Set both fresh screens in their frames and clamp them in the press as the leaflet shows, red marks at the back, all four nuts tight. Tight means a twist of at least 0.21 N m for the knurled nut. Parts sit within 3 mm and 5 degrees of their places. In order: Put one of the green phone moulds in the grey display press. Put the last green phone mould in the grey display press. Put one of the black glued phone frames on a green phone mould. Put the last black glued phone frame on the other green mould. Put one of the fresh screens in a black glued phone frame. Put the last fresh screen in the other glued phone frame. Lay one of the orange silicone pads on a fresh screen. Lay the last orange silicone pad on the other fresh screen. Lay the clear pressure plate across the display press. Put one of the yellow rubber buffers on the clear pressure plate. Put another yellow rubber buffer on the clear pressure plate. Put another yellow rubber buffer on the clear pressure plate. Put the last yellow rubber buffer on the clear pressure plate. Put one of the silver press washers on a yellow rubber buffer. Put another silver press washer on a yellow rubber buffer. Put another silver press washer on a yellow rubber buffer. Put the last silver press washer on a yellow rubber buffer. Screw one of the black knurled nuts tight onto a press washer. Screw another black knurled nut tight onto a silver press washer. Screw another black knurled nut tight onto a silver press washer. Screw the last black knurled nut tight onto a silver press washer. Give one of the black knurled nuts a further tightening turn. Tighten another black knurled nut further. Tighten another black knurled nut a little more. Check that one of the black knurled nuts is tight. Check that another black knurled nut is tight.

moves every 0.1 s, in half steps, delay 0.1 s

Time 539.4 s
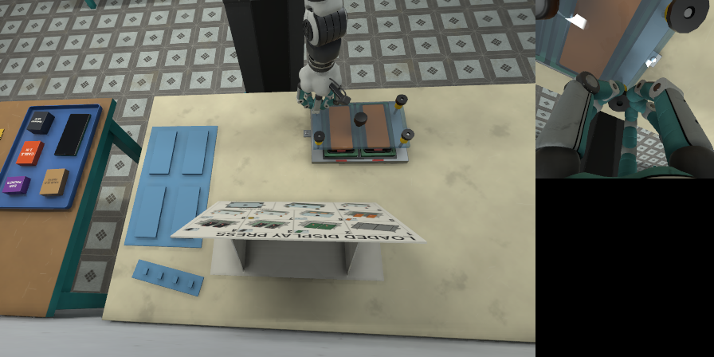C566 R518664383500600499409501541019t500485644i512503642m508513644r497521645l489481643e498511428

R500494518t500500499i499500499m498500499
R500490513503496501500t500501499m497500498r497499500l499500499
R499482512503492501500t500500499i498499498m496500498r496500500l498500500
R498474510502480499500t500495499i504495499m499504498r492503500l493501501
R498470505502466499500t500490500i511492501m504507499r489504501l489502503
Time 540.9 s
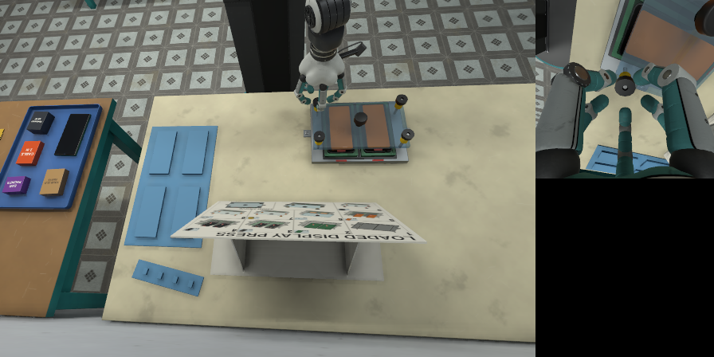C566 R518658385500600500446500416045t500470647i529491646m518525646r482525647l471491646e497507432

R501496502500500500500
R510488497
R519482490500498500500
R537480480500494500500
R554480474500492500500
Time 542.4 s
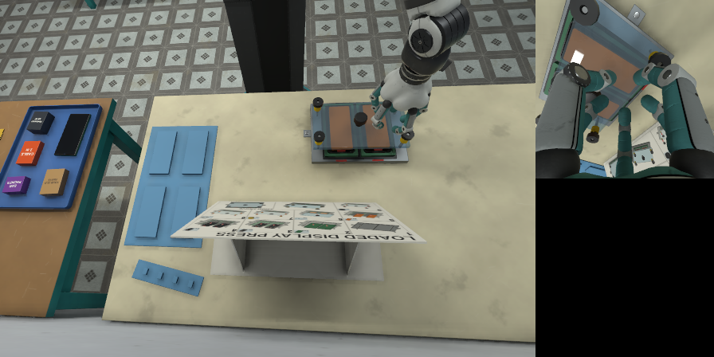C566 R565655361499600500465500406045t500470647i529491646m518525646r482525647l471491646e519527421

R539526479499494498500
R525528487
R512526496
R503520501
R498510501
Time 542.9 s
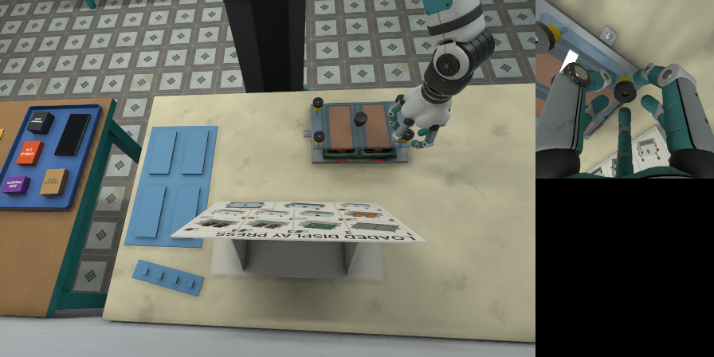C566 R573664356500600500468500405045t500470647i529491646m518525646r482525647l471491646e524535417

hold
hold
hold
Rt500504500i497501500m498498500r502496500l503501500
R499496503t500507500i494502500m496495500r505494500l506502500
Rt500510500i491503500m494492500r506491500l509503500
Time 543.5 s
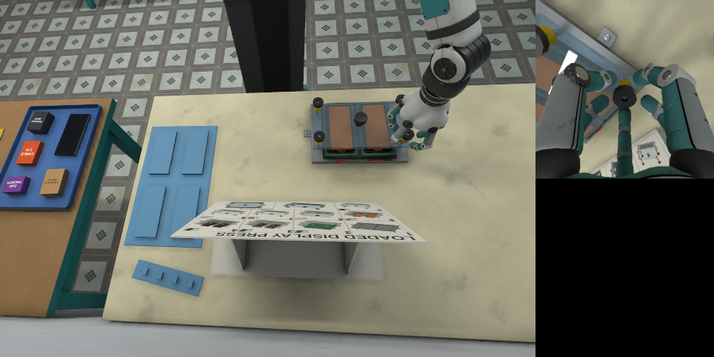C566 R573664356500600500468500405037t500475647i526492647m516522646r484521647l475492647e524535417

Rt500511500i489503500m494491500r507491499l511503500
Rt500505500i493502500m494492500r504495499l507502500
Rt500501500i495502500m497496500r501499499l503501500
R496498502500502500500t500506497i493503496m496495496r506492496l508502496
R496498502500508500500t500516491i481506488m489485488r513482488l520506488
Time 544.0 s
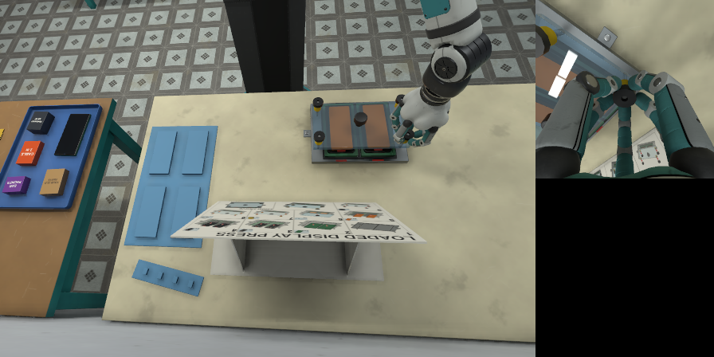C566 R573664356500600500468500405025t500480647i520494648m512516647r487517647l480494648e524535417

R496498502500518500500t500519489i476508484m486480484r516478484l525508484
R498498501500528500500m486481485
R498496501500550500500l523506485
R498496501500578500500m485482486
R498496501500582500500
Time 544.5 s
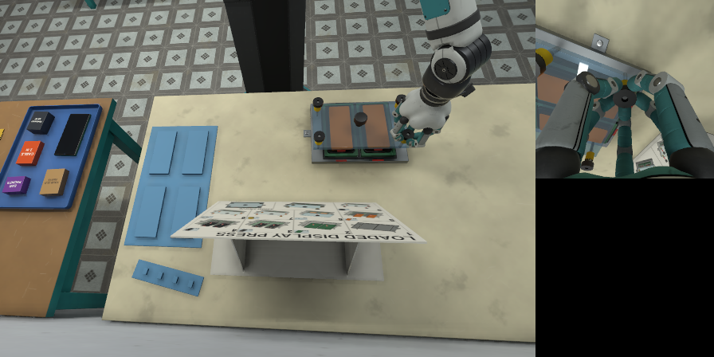C566 R573664356500600501427500432022t500482646i518493647m512515646r489516647l481495646e524535417

R498496501500558500500t500520488i474509482m483480483r516477482l526506483
R498496501497530499500t500519489i476510483m482483485r513478484l525503484
R498496501497512499500t500521487i473512481m478482482r513474482l528501482
Rt500523485i471514477m476480479r513472479l531501479
Rt500524485i470515476m474479478r513470478l533500478
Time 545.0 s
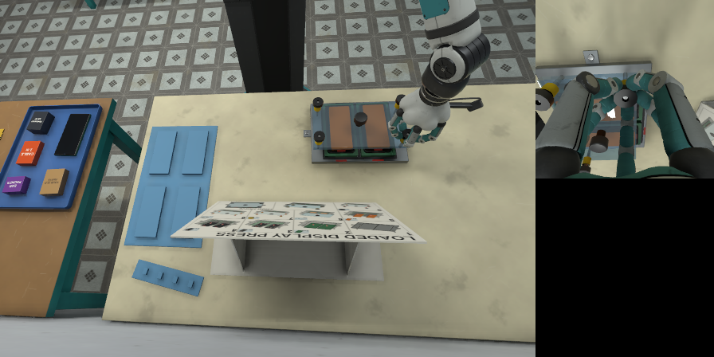C566 R573664356500600500415500447022t500482646i518492646m515513646r492517646l482496646e524535417

hold
R498496501500514500500m474480477
R498496501500542500500
R498496501500554500500i470516476m472481477r511469478l532501478
R497496499500544500500i472517477l530504479
R497496499500528500500t501524484i473519477m468484477r507466477l530502479
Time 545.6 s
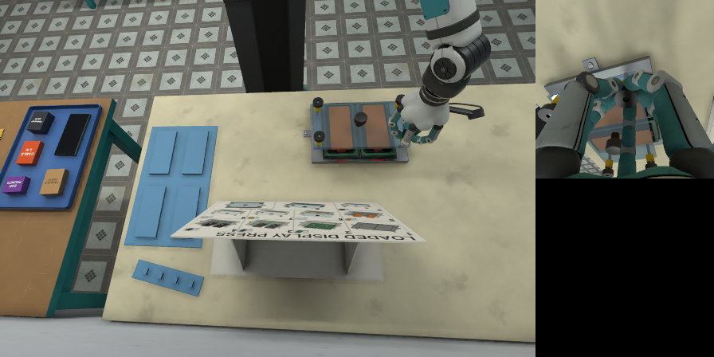C566 R574664356500600501403500475023t500482646i515490645m517510645r495519646l483496645e524535417

Rt501524484i475520478m468485478r506465477l532500478
Rt501524485i477522480m468486479r505464477l533498478
Rt501524485m468487479r505463477
Rt501524485i478523480m467487479r504463477l534497478
R495494503498516501500t501524485i479524480m467488479r504462476
R495494503498542501500t502524485r503462476l534496478
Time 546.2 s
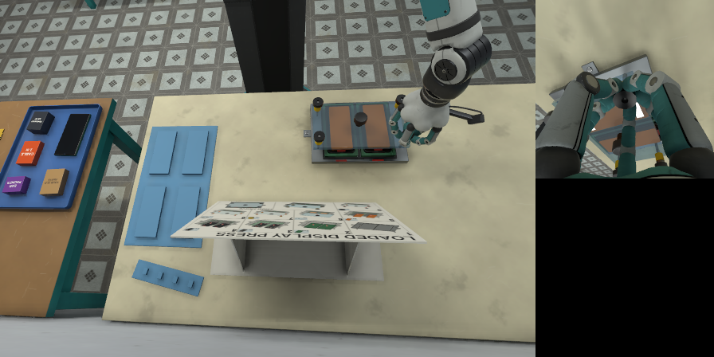C566 R574664356500600501401500483021t500482646i514490645m516509645r495519646l481496646e524535417

R496496505500554500500t502524484i480524480m466489478r502461475l535495476
R496496505499546498500t502523485i481525481m465491479r501460475l536494476
R496494505500530500500t502523485i482526481m464493479l537491475
R494494506500516500500t502523485i483527482l537488475
Rt502523485i483528482l538487475
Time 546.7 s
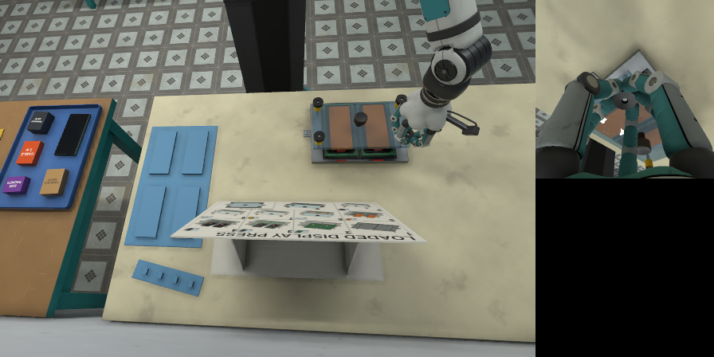C566 R574664356500600501401500513021t500483646i513490644m518506644r499521645l480498646e524535417

Rt502523485i483529481l538486475
Rt502523485
Rt502523485
Rt501513493i488517490m479492489r503474486l525494487
Rt500501499i499502499m498500499r500497499l503499499
R496492505t500499500i501500500m500501500r500501500l499500500
R496490505m499502500r498501500
R496486505498502501500t500500499i501502499m498502500l499499500
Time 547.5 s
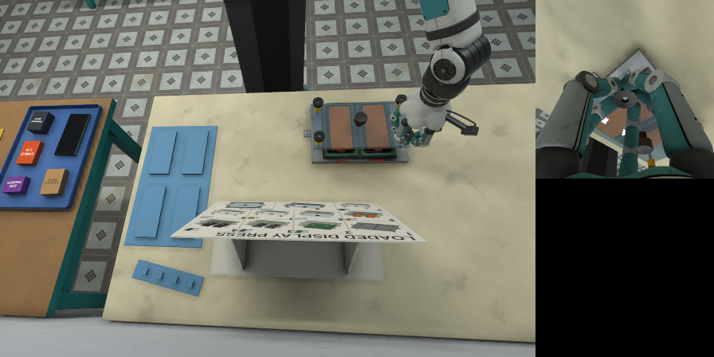C566 R574664356501600501401500514027t500480647i515487645m521507645r499522645l478499646e524535417

R497482504498496501500t500500499m499501499r498500500
R497476504500488500500t500497499i503501499m501503499r497503500l496498500
R497472504500476500500t500492499i509501500m502510500r491504501l494495500
R496476502500456500500t500490500i512501501m500514502r488504501l493494500
R498488501500426500500t500493501i510501502m498513503r488501501l495495500
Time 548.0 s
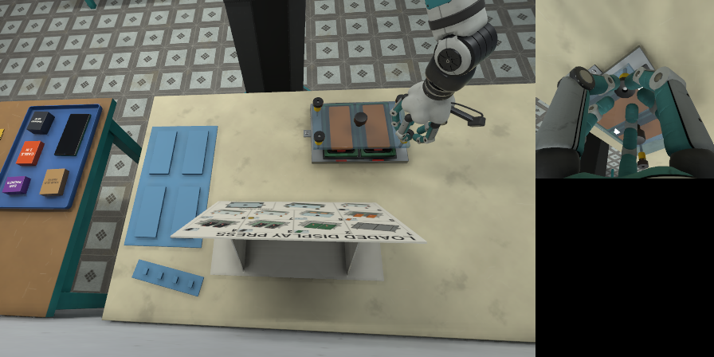C566 R573658356500600500400500495037t500473646i523489645m521516645r491525646l473494646e523532419

R498496501500404500500i506501502m498508502l497497500
R499498503500398500500i503501501r496500500l499498500
R499498503500398500500m499502500r498500500
R498498501500398500500
R496498502500406500500
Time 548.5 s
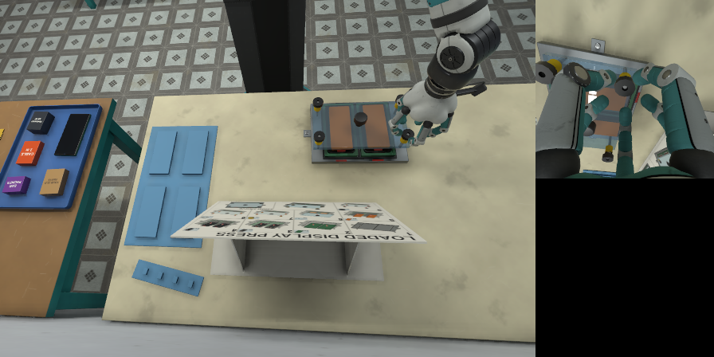C566 R573658356500600500445500416044t500470647i529490646m518524646r483525646l471491646e523532419

R496496502500444500500
hold
R499498503
hold
R498496505500500500500
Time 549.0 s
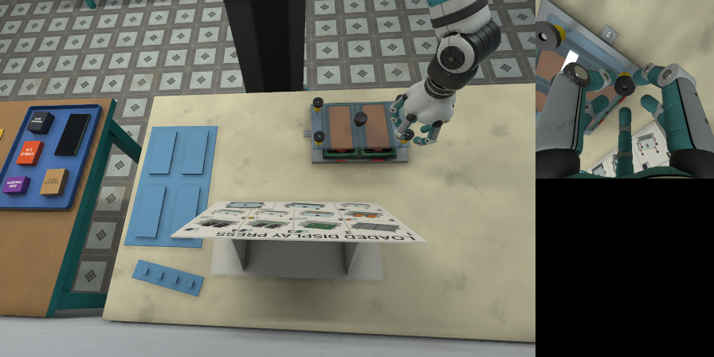C566 R573658356500600500467500405044t500470647i529490646m518524646r483525646l471491646e523532419

R499488514500498500500
R499480528500496500500
R499480546500494500500
R500486564500492500500
R502494576500490500500
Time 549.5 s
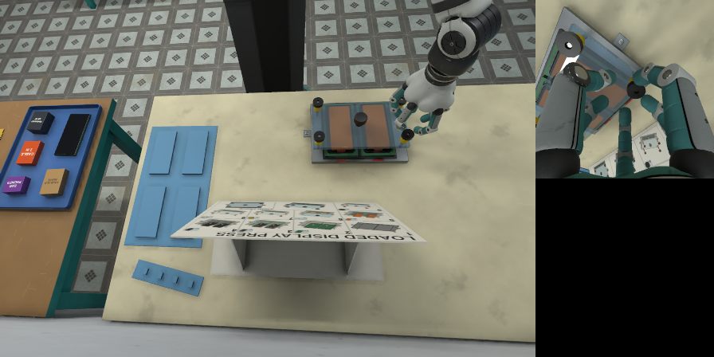C566 R574655368500600500473500404044t500470647i529490646m518524646r483525646l471491646e522526424

R501502579500490500500
R500512572500490500500
R498518560500492500500
R499526541500494500500
R499532523
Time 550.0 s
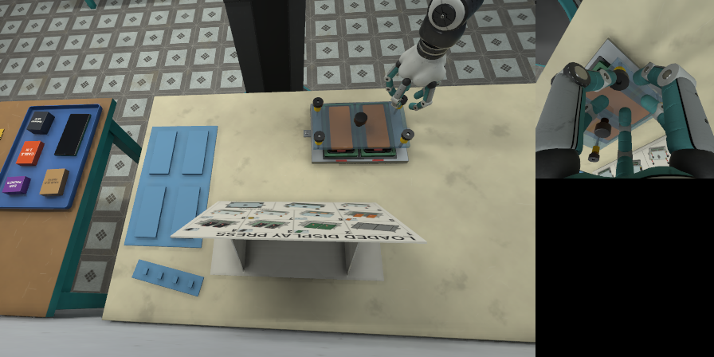C566 R574660383499600500480500402044t500470647i529490646m518524646r483525646l471491646e524521431

R498528510
R497520504
hold
hold
R499498503
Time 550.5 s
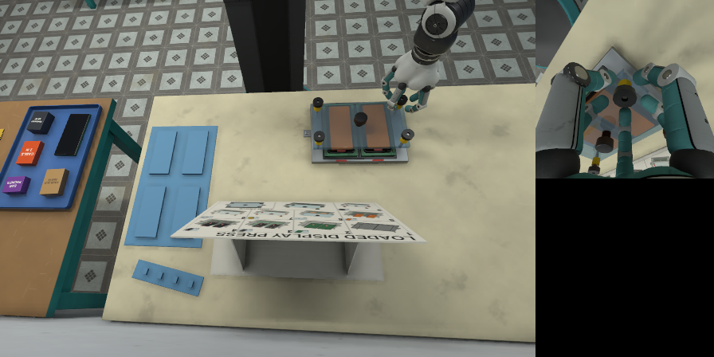C566 R574664384499600500480500402044t500470647i529490646m518524646r483525646l471491646e526524430

hold
R498498501t500502500i499501500m499499500r500499500l501500500
Rt500506500i495502500m497496500r502496500l505501500
Rt500509500i492503500m495493500r504493500l508502500
Rt500511500i490503500m494491500r506491500l510503500
Rt500505500i490503500m494491500r507491500l511503500
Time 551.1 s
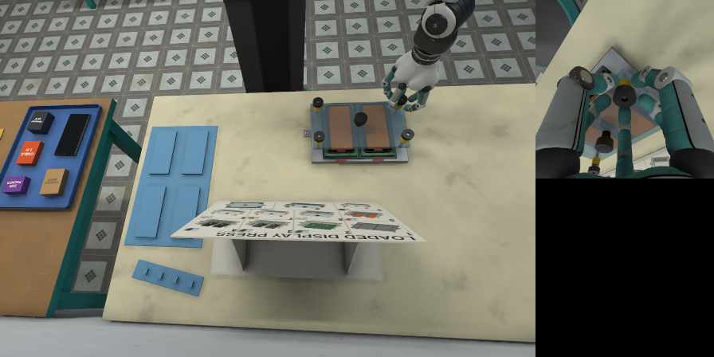C566 R574664384499600500480500402030t500478647i522493647m514519647r486519647l477493647e526524430

Rt500501500i495502500m497496500r503496500l505501500
Rt500503499i499500499m499498499r501499499l501500499
Rt500513494i487505492m491488491r508488492l513505492
Rt500522488i475508483m484478482r515479483l525509483
Rt500526484i469510477m480472476r519473477l531511477
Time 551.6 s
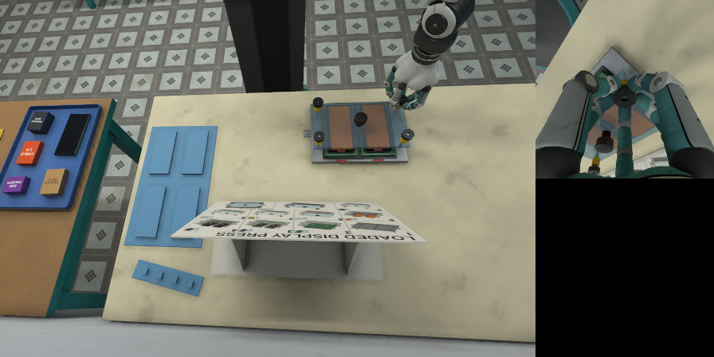C566 R574664384499600500480500402024t500480647i518494646m511516646r488516646l482494646e526524430

Rt500525484
R498496501499504498500
R498496501500512500500m482473477
R498496501500526500500
R498496501500542500500
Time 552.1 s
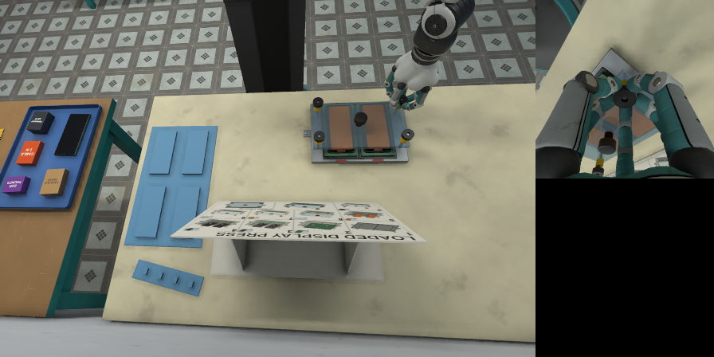C566 R574664384499600500470500405023t500481647i517493645m512515646r490517646l482495646e526524429

R498496501500568500500i472512478r516472478l530507478
R499496503499584498500i472514478m479475477r513471478l531505478
R499496503499568498500i474518479m477478478r510469479l531501479
R498496501500542500500i475521479m474480478r506467479l532496480
Ri477524479m472483478r503466479l532492480
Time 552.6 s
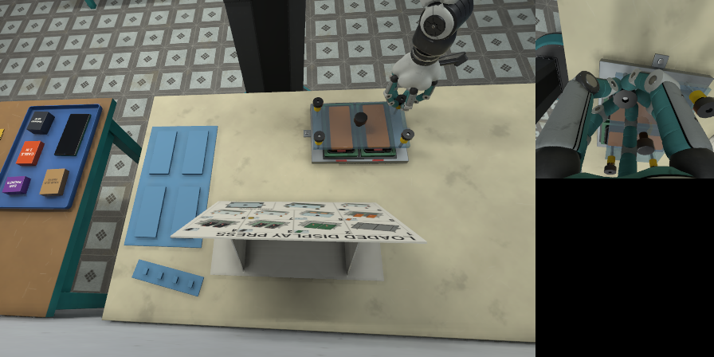C566 R574664384500600501424500436023t500482646i514486645m518509645r497520645l482503644e526524429

R500494500498506501500i477526479m470484478r503465478l532489480
Ri478527479m469485479r503465478l532487480
Rt501523485i478529479m468485478r504466478l532486480
Rt501524485i478530478m467486478r505466478l533484479
R500496500499508498500t501524485i479531478r505466478l533483479
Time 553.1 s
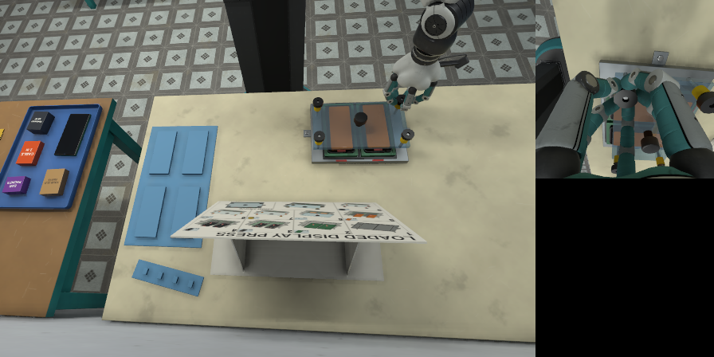C566 R574664384499600500423500436022t500482646i514487645m517509645r493517645l483502644e526524429

R500496500499532498500t501524485i479532478m466487478l533481479
R500496500500556500500t501524485i479532477m465487477r505466477l534480478
R500496500500552500500t501524485m463488477
R499494498500536500500t501524485i480533478m461490477r504465477l533477479
R496494502500522500500t501524485i482533479m462492478r504463476
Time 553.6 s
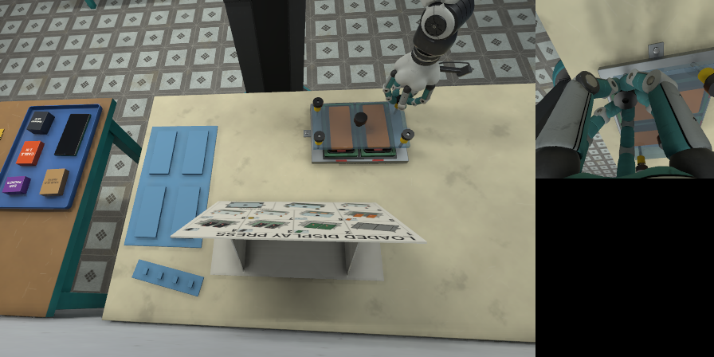C566 R574664383500600500407500464021t500482646i513491644m516506644r492518646l480507644e526524429

Rt501524485m465494480l537474478
Rt501524485i481526480m466495481
Rt501524485r505463476
Rt501524484r504462475
Rt502524484
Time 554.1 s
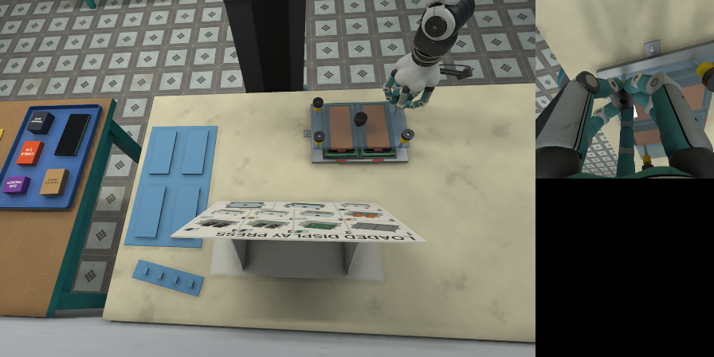C566 R574664383500600500406500467020t500482646i514492645m515506644r491518646l480507644e526524429

R497496506500508500500t502524484
R497496506500534500500t502524484
R497496506500556500500t502524484
R496496509500552500500t502524484m466496482
R496494509500536500500t502524484l537470478
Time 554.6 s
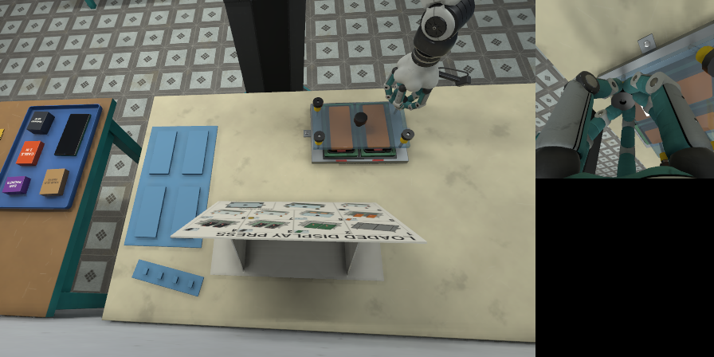C566 R574665383500600500400500493020t500483646i513491644m515503643r495520645l481512642e526524429

R496494509500522500500t502523485m466498483r501460475l536468479
Rt502523485m466499483l535466480
Rt502523485
Rt502523485i482528480
Rt502523485
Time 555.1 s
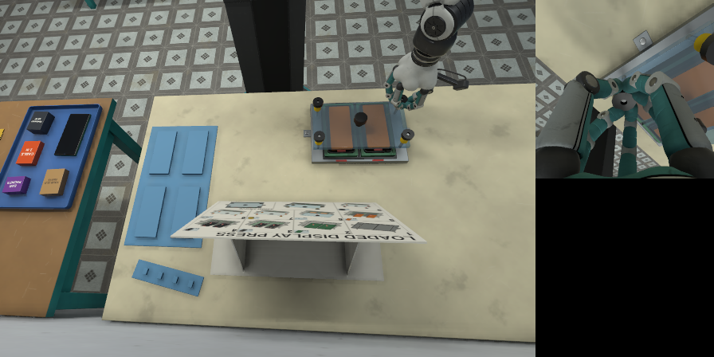C566 R575665383501600500400501500020t500483645i513490644m516503643r496521645l482514642e526524429

Rt502523484
Rt502518489i484521485m475494486r501467482l532476483
Rt500506497i494505496m494497497r502488495l512492496
R495492507t500499500i501500500m500501500r500500501l499500500
R497490506m499502500r499501500
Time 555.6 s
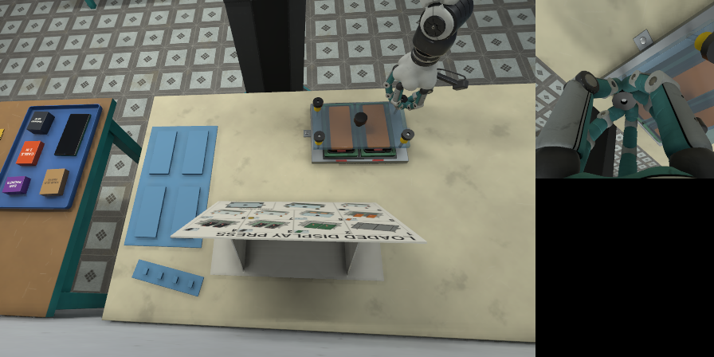C566 R574664383501600500400501501023t500481646i514488645m519501643r498521645l482513642e526524429

R496488505t500500499m498503500r497501500l498500500
R496484505i500502500m498502500l499499500
R496478505501500502500t500498500i502501499m498503500r497501500l497498500
R496474505501498502500t500493500i507502500m500511501r493503501l493491502
R497474504500496500500t500489500i513501500m501518502r489504501l490488503
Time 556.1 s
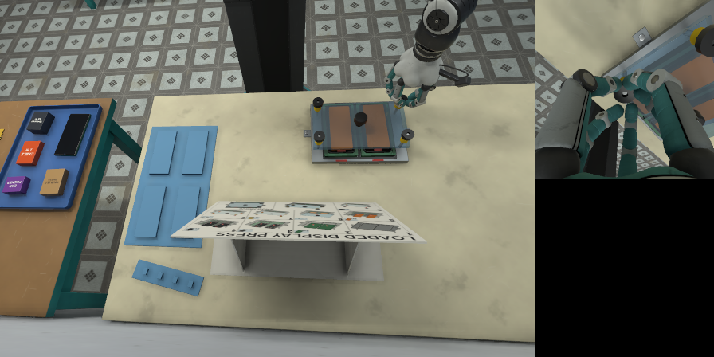C566 R574660384500600500400500502028t500478646i517489644m518507644r494524645l478511642e524521431

R499482503t500492500i511501501m501516502r490502501l492488503
Rt500496501i507500502m500511502r493500501l495489503
Rl499490502
Ri502500501m499503501l500492501
R494496501t500498500i503500500m501503500r498501500l499494500
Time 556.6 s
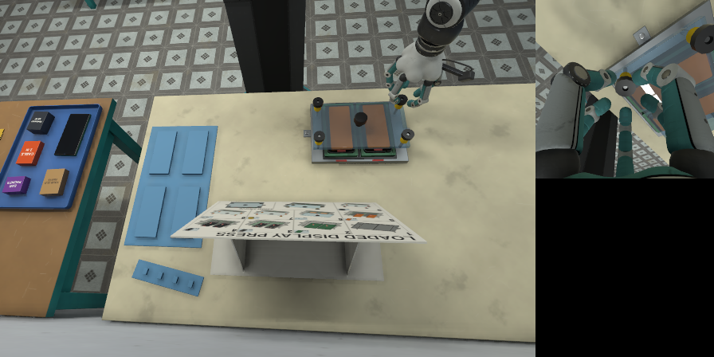C566 R574658384500600500400500501044t500470647i528490647m518524646r483525647l471493646e523520432

R483486498500496500500t500494500i506499500m503505500r496504500l495496500
R469476494500492500500t500491500i508498500m505508500r494506500l492496500
R448476487500486500500t500490500i510497500m506509500r493508500l490496500
R426480480500482500500t500489500i511497500m507510500r493509500l489496500
R410486475500478500500t500489500i512497500m507510500r493510500l488496500
